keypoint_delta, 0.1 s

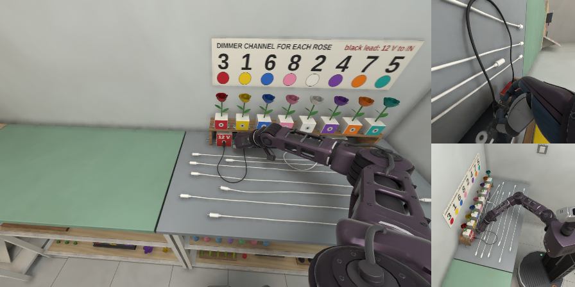R 119 504 533, 15 70 70, -98 19 2, 9, tips 15 24 90, 15 55 92, 5 36 62, -8 34 55, -18 33 50. Base. Camera 543, 0 68 73, 100 0 0

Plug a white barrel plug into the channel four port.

R495483490502515484501511489t500499500i500500500m500500500r500500501l500500500 B500500500
